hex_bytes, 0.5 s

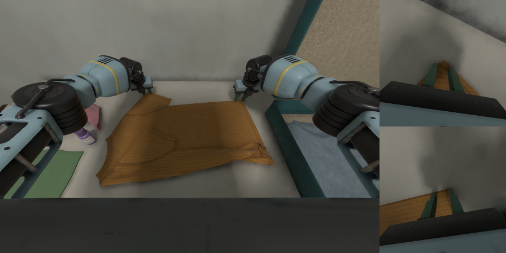R 271 470 521, 0 98 19, 100 -1 7, 30. L -244 473 579, 0 92 40, 99 -5 13, 27. Base. Head 0 54. Camera 493, 0 81 58, 100 0 0

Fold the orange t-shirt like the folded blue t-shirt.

7D780481881C801805B9C7C681380F87081180AC05800800800800800
